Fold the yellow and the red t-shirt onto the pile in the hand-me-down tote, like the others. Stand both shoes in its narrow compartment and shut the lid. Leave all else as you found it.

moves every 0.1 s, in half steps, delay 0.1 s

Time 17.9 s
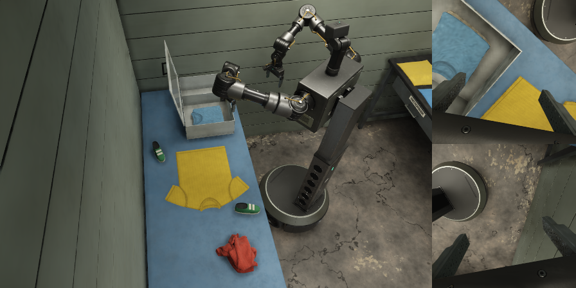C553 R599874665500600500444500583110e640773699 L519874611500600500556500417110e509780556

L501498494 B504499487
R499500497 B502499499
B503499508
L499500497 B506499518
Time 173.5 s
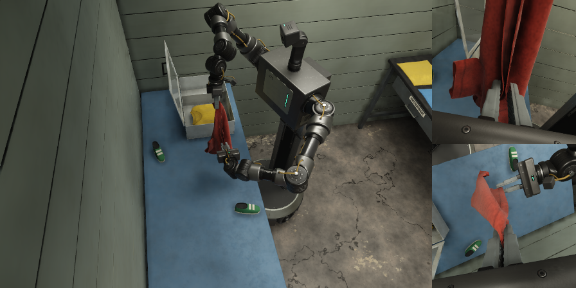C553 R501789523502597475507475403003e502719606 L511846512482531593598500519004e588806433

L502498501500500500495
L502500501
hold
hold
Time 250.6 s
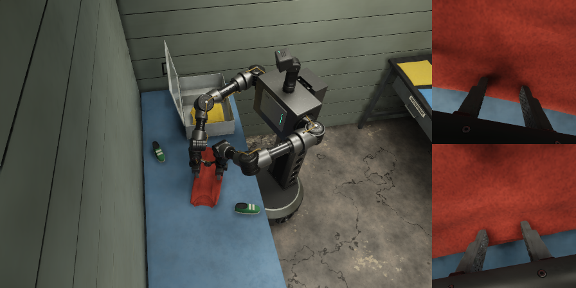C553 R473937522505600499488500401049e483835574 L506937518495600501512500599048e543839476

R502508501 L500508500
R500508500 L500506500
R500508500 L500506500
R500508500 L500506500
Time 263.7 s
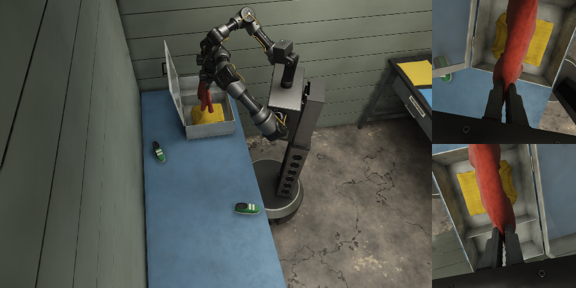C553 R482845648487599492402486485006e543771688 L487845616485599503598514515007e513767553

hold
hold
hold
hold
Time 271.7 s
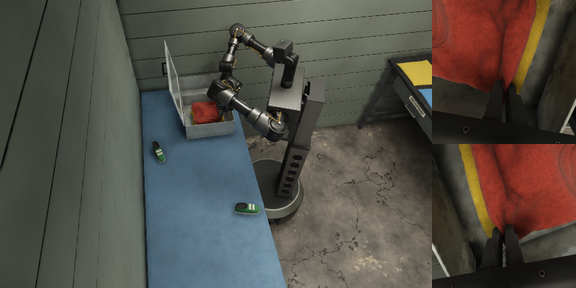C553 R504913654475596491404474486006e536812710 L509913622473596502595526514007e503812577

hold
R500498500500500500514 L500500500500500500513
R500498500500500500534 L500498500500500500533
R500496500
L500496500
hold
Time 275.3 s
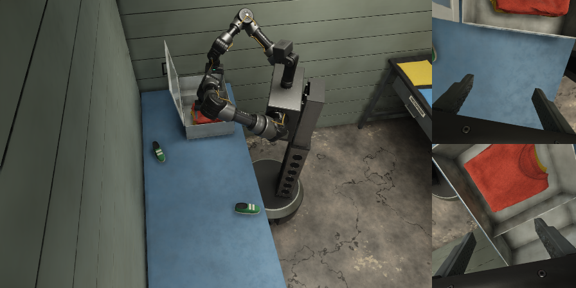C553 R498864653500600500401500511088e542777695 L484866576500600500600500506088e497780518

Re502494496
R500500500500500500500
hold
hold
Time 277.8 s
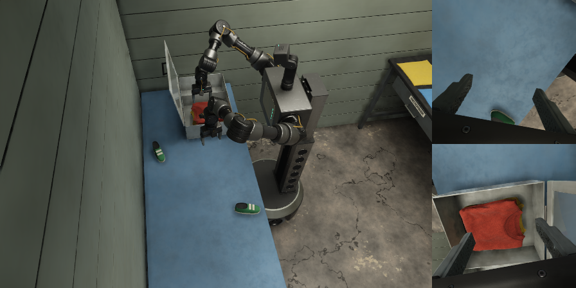C553 R479864609500600500403500475091e506776662 L494866531500600499591500541091e527780481

L506504472500492500500
L512510450500484500500
L518514431500478500500
L525520412500470500500
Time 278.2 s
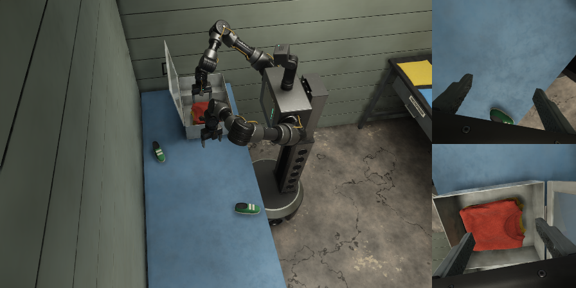C553 R479864609500600500403500475091e506776663 L496867524500600499588500548091e530782473

L530524406500468500500
L534528408500466500500e550508426
L538528412500468500500e554500435
L540528419500468500500e554508437
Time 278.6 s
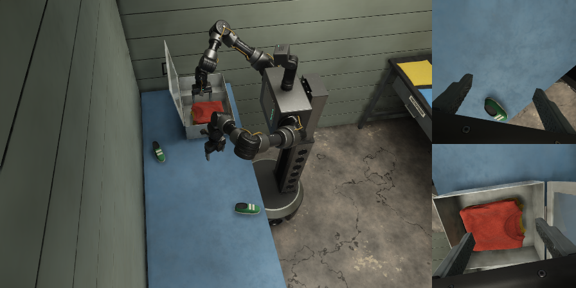C553 R479864608500600500403500475091e506776662 L501873506500600500575500566091e539784458

L541532422500468500500e548526434
L541534422500466500500e549530437
L542536424500466500500
L543538432500468500500
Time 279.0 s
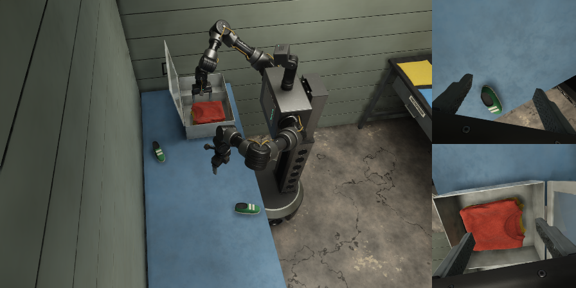C553 R479864609500600500403500475091e506776663 L509879490500600500558500582091e549790445

L545540435500468500500
L548542439500468500500
L552544440500470500500
L556548445500472500500
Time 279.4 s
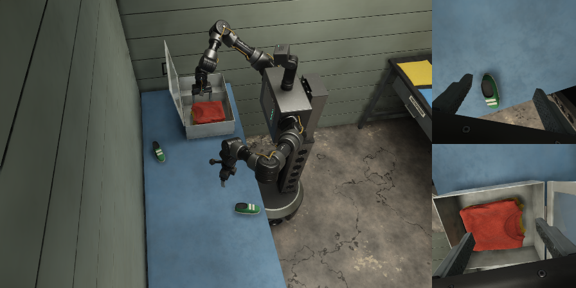C553 R479864609500600500403500475091e506776663 L518887477500600500538500592091e560798435

L562550447498472499500
L567554451498472499500
L568556457500472500500
L565554464500474500500
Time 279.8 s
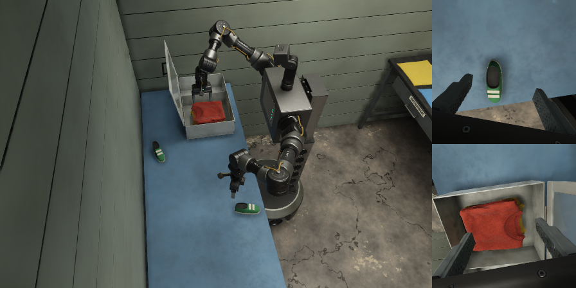C553 R479864609500600500403500475091e506776663 L531898467500600500520500598091e572809426

L561550469500476500500
L548540478500482500500
L530524487500488500500
L514512493
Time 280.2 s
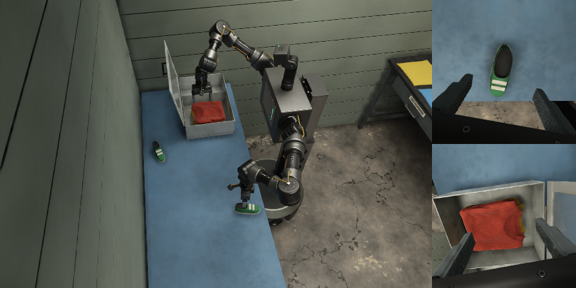C553 R480864608500600500403500475091e506776663 L541907461500600501505499600091e583816422

L505504498
hold
hold
hold
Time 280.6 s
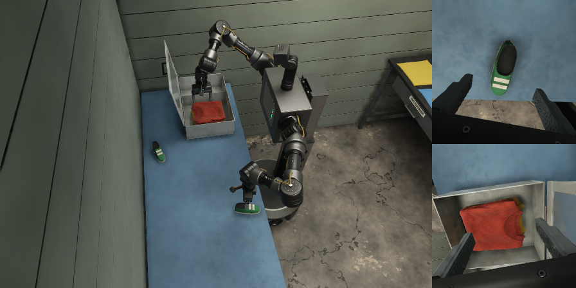C553 R479864609500600500403500475091e506776662 L542908461500600500504500600091e583817422

L502506501
L502516501
L504530502
L504542500e494524499
L506552501498498499500e493538497
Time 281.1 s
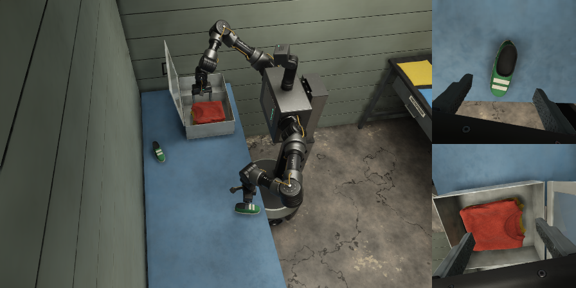C553 R480864609500600500403500475091e506776662 L543912461500600500504500600091e582819422

L506558501498498499495e493542497
L504562500e489542499
L503560499499500502487e491536500
L500556500e493530501
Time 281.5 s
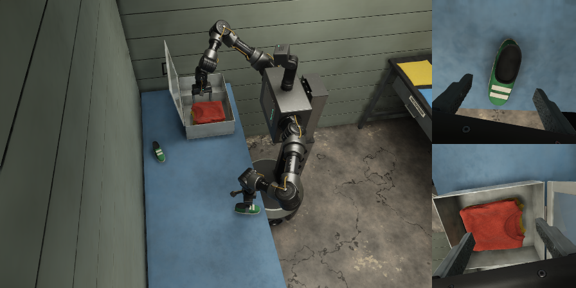C553 R480864608500600500403500475091e506776662 L544923461501600499503501600079e580827422

Re498502499 L500550500502500501497e493528501
L499536502e494522504
L500524500500500500500
L500512500
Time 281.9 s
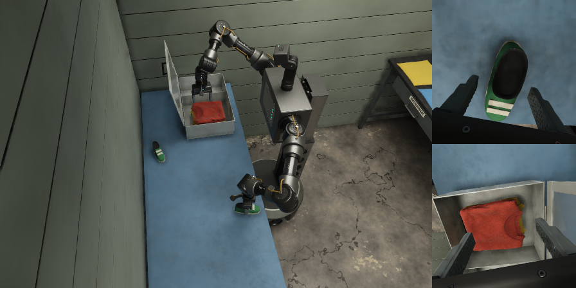C553 R479864608499600500403500475091e506776663 L544932461501600500503500600075e578832422

hold
hold
hold
hold
L500500500500500500493
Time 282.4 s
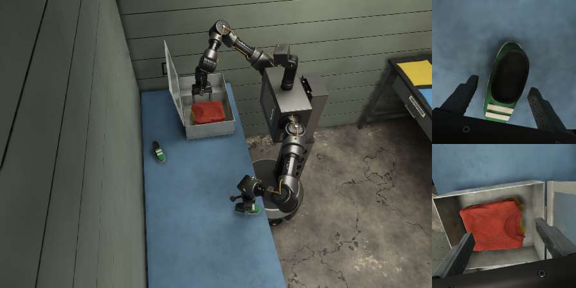C553 R480864608500600500403500475091e506776663 L544933461500600500503500600075e578832422

hold
hold
L500498500500500500493
hold
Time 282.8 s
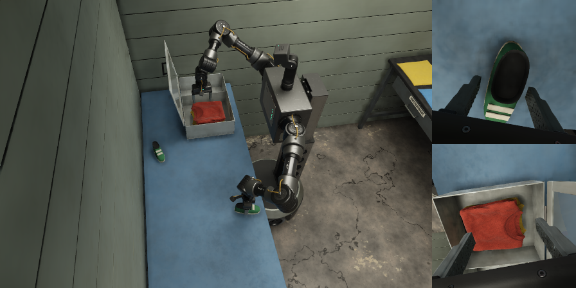C553 R479864609500600500403500475091e506776663 L544933461500600500503500600061e578832422

L500500500500500500493
hold
L502500501500500500493
hold
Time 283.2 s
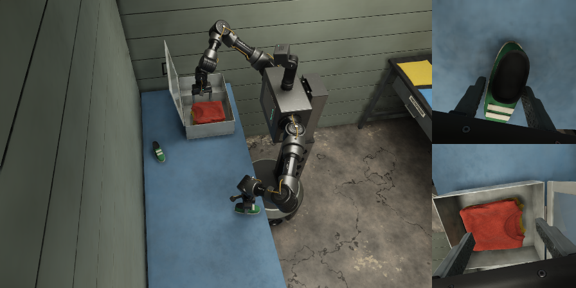C553 R479864609500600500403500475091e506776663 L544933461500600500503500600047e578832422

L500500500500500500493
hold
L500500500500500500493
hold
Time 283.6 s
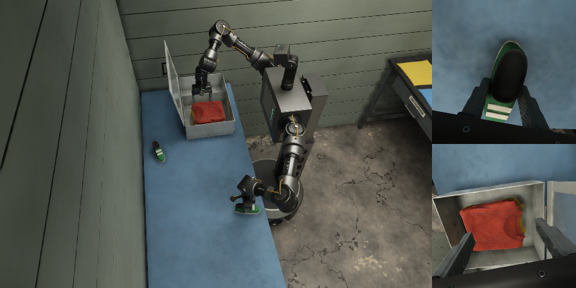C553 R480864609500600500403500475091e506776663 L544933461500600500503500600040e578832422

L499500502500500500493
hold
L499498502500500500493
L500498500
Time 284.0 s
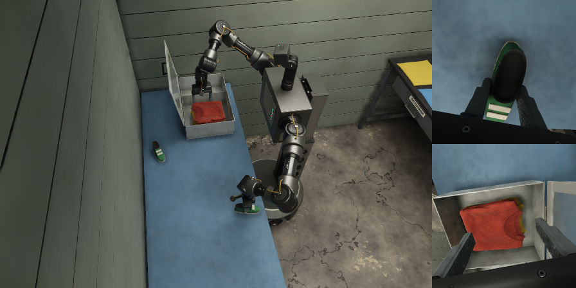C553 R480864608500600500403500475091e506776663 L544933461500600500503500600038e578832422

hold
hold
hold
L500488500
L498472499
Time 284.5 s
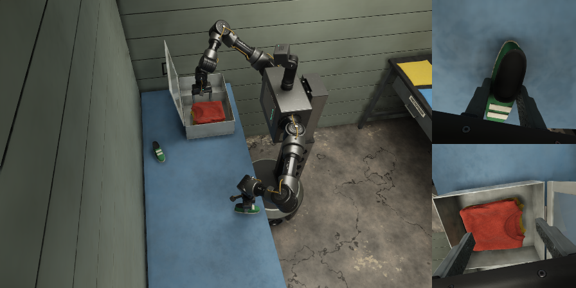C553 R479864608500600500403500475091e506776663 L544933461500600500503500600037e578832422

L495448502
L489430504
L483418508
L478416510500502500500
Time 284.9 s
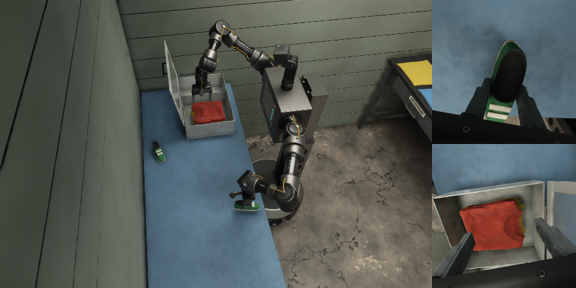C553 R480864608500600500403500475091e506776663 L542920461500600500503500600037e580827422

L469418519
L461426526500500500500e458448516
L448430540e435436525
L439432551e425426534
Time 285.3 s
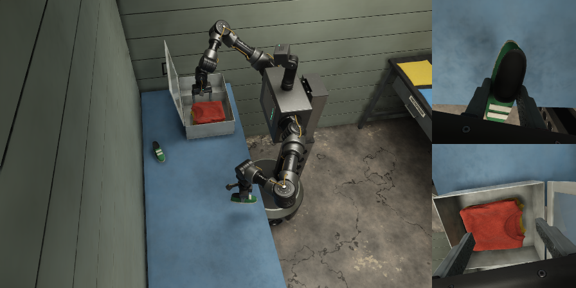C553 R480864608500600500403500475091e506776663 L535905466499600500503500600037e573818424

L433440559e419426542
L431450563e419438546
L436462563e422454550
L438470564
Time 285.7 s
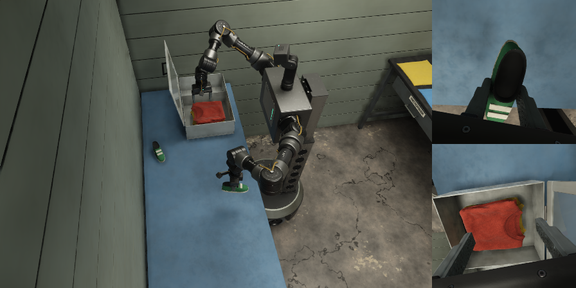C553 R479864609500600500403500475091e506776663 L522895478500600500503500600037e557805434

L440476567
L441478570
L440482573
L439484575
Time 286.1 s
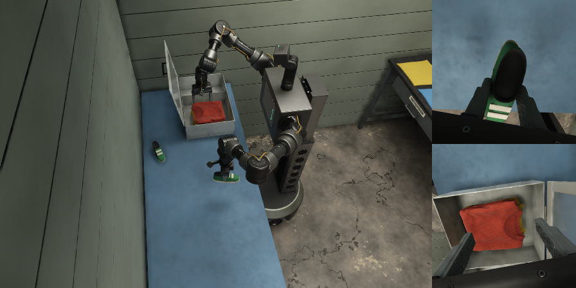C553 R479864608500600500403500475091e506776663 L510890492500600500503500600037e542801445

L444490573e439484566
L452492566e448486560
L463496551e461494546
L475498535e475498530
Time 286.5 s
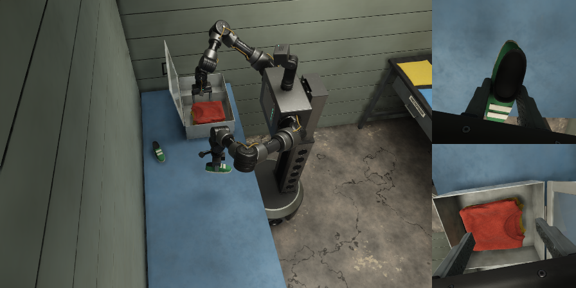C553 R479864609500600500403500475091e506776663 L500889505500600499503501600037e531798458

L488500516
hold
hold
hold
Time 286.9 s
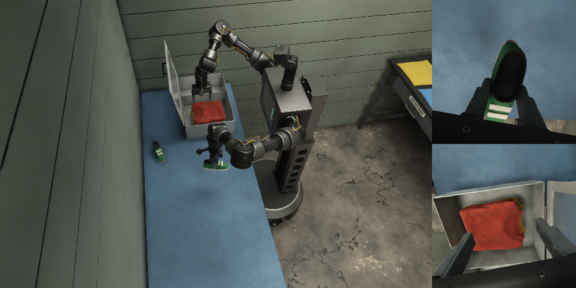C553 R479864608500600500403500475091e506776663 L498889507500600500503500600037e530798460

hold
B500500498
B500500493
B500500484
B500500475
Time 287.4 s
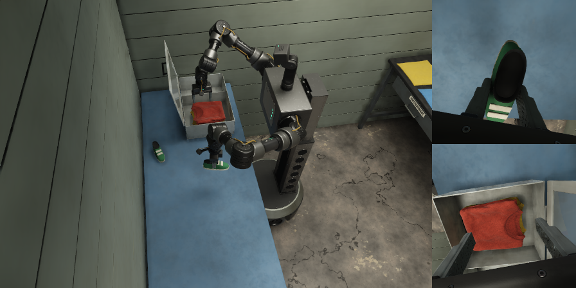C553 R480864610500600500403500476091e508776664 L498889508500600500505500600037e528798461

R500500504 L500498504 B500500466
B500500457
B500500450
R501500503 B500500443
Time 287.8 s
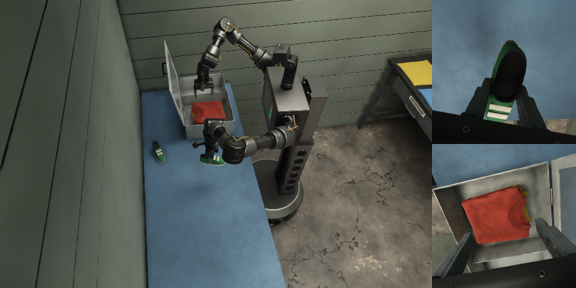C553 R483864623500600500401500486091e518776676 L491889521500600500515500599037e514798471

B500500437
L499498502 B500500431
B500500425
L501498503500502500500 B500500420
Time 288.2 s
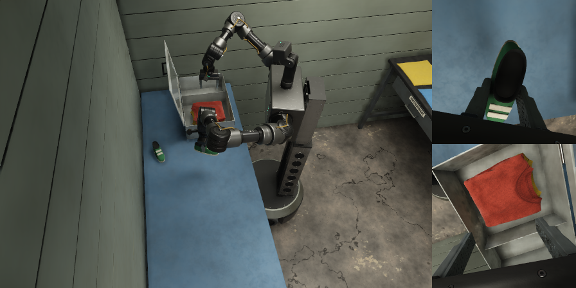C553 R493864646500600500400500505091e538776692 L482889543500600500533500595037e495798492

R503500503 B500500418
L502500501 B500500415
B500500412
B500500412
